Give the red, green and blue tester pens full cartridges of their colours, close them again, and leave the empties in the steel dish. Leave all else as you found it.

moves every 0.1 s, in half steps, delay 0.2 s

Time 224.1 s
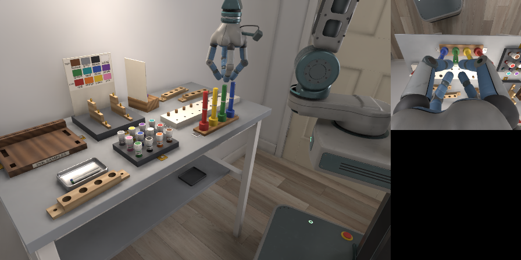C529 R523560447500600500400500496023t500479657i521500657m500521657r479500658e590481429

R457498451
R474498472
R488500488
hold
hold
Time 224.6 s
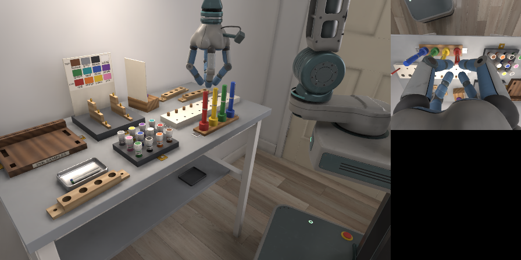C529 R511560433501600500400501496023t500479657i521500657m500521657r479500658e581481426

hold
hold
hold
hold
R501518502
R499536503
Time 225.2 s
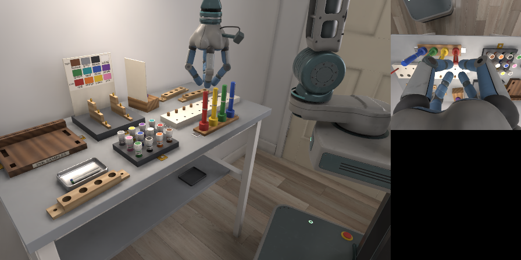C529 R511560433500600500400500496023t500479657i521500657m500521657r479500658e581481426

R498542501
R500538500
R500530500
R500520500
R500510500
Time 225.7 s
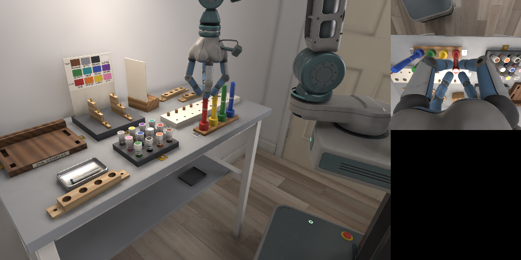C529 R510569433500600500400500496023t500479657i521500657m500521657r479500658e579481426

hold
R500500500
hold
Rt500504500i496500500m500496500r505500500
hold
Rt500505500i496500500m500496500r505500500
Rt500505500i496500500m500496500r505500500
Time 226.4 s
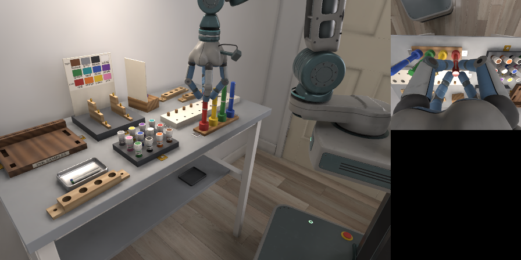C529 R510571433500600500400500496019t500481657i520500657m500519657r481500658e578481427

Rt500505500i496500500m500496500r506500499
Rt500499500i496500500m500501500r500500499
Rt500509495i487500493m500487493r515500492
Rt500518489i474500483m500473483r528500482
R500500500500504500500t500520488i473500482m500472482r530500481
R500500500500528500500t500517490i476500484m500475484r527500483
R500498500500548500500
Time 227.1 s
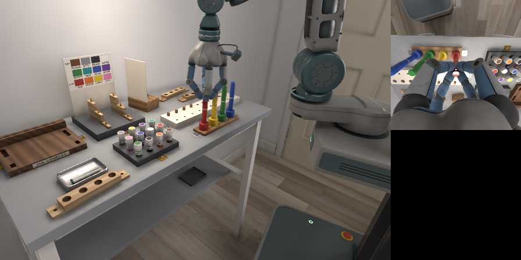C529 R510571433500600500400500496011t500486657i515500657m500515657r485500657e578481427

R500492500500536500500
R500486500t500518490i475500483m500474483r528500482
R500484500t500517491i476500485m500475485r527500483
R500484500t500516491
R500488500
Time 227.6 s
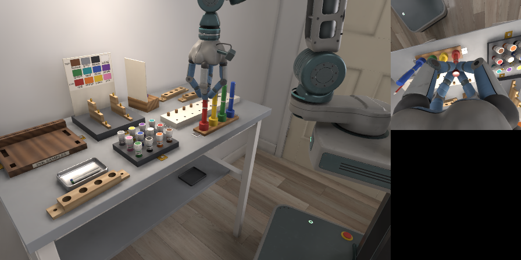C529 R510570433500600500402500520010t500486657i514500656m500515657r486500657e578481425

R500492500
R500496500
hold
hold
hold
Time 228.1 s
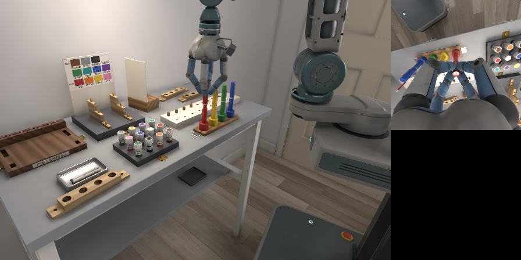C529 R510567433500600500402500520010t500486657i514500657m500515657r486500657e579481425

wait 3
R500472500
R501446502
R499444513500496500500
R495460528500492500500t500519489i473500481m499472481r530500480
R489494553500486500500t500521487i470500478m499469478r533500477
R486528576500480500500t500520488i471500480m499470480r532500478
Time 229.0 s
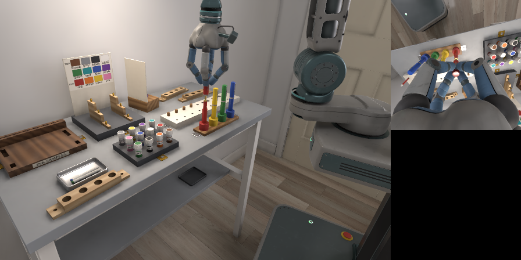C529 R510558434500600500402500519010t500486657i514500656m500515657r486500657e581481425

R483550591500476500500t500517490i475500483m499474483r528500481
R484560588500474500500t500519488i472500480m499470480r531500478
R490576561500482500500t500522487i468500477m499467477r535500475
R493588534501490502500t500523485i467500475m499466475r536500473
R499582512503496501500t500523486m499466475
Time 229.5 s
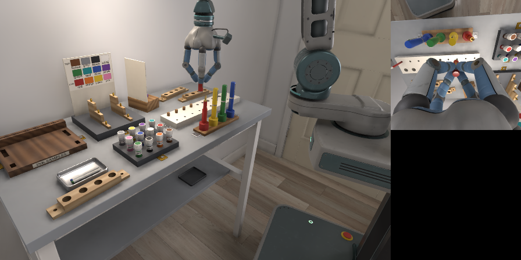C529 R506565454500600500400500500010t500486656i514500656m500515656r486500657e574482435

R501566502m499466475
R501546497m499466475
R499528498
R499514498t500520488i470500479m499469478r533500477
Rt500515491i476500484m499475484r526500483
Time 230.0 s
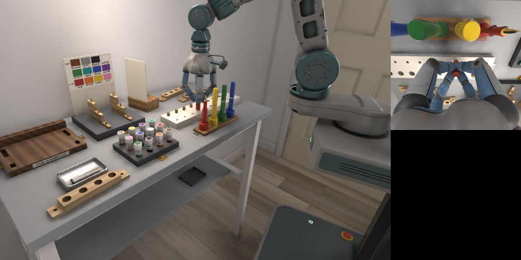C529 R506585458500600500400500496009t500486656i514500656m500515656r486500657e566485440

Rt500517490i475500483m499474483r528500482
Rt500519489i471500480m499470480r531500479
Rt500522487i468500477m499467477r534500475
Rt500523486i467500475m499466475r536500473
Rm499466475
Rm499466475
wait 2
Rt500512494i482500490m499481490r520500489
Rt500500501i500500501m500500499r501500500
Rt500498500i502500500m500502500r498500500
R500502500t500496499i504500499m500504499r496500499
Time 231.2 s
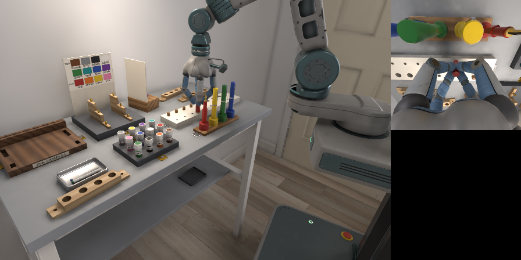C529 R506586458500600501400500496011t500485657i515500657m500515657r485500658e565485440

Rm500503500
hold
Rt500498501i502500501r497500501
Rt500498501i502500501m500502501r497500501
R500486500t500498501i502500501
R500464500
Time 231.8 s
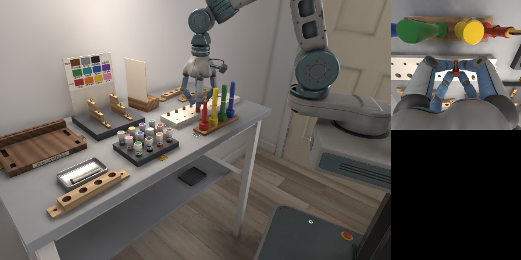C529 R506587458500600500400500496020t500481657i519500656m500519657r480500657e565485440

R500438500500502500500t500499500
R501418497500506500500m500501500
R502422490502528499500
R503448481505564496500
R504474474506588495500
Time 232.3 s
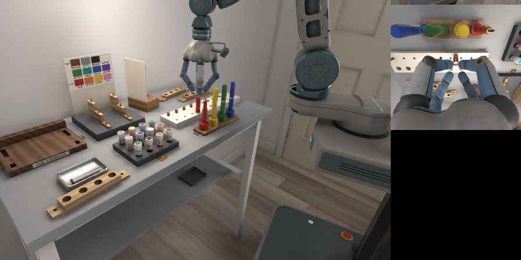C529 R506570457500600501400500505023t500479657i521500657m500521657r479500658e572483437

R504488470507596497500
R505490472510598498500
R503492472511598500500
R504494470511598500500
R504494470513598501500
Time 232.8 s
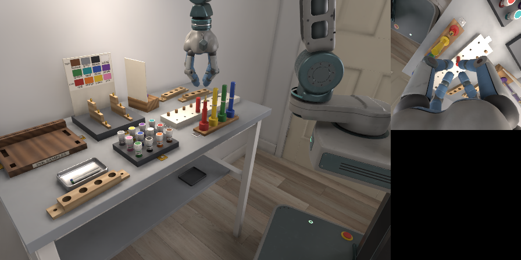C529 R507565450505600506440498580024t500479657i521500657m500521657r479500658e571483427

R504494470516598502500
R504494470515596504500
R505492472515596504500
R505492472518596505500
R504494470520596506500
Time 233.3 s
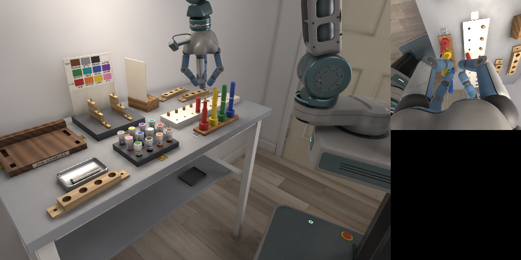C529 R508564443510599511519487597024t500479657i521500657m500521657r479500658e569483420

R504494470521596508500
R506494473519592509500
R506496473519588509500
R504514479517570508500
R501548487511542504500
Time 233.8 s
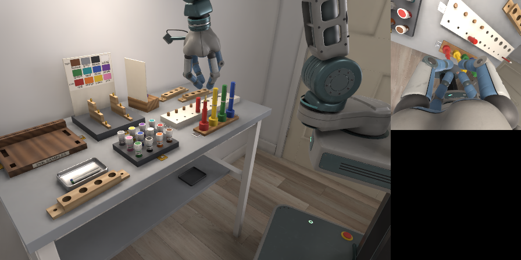C529 R510562435516597516588479542024t500479657i521500657m500521657r479500658e565485410

R500560496505520502500
R501550497
R501536497
R500528500
R498518501
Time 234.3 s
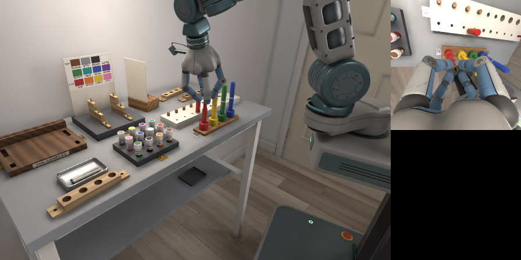C529 R510573433518597519597479514024t500479657i521500657m500521657r479500658e563487406

R500508500
hold
hold
hold
hold
hold
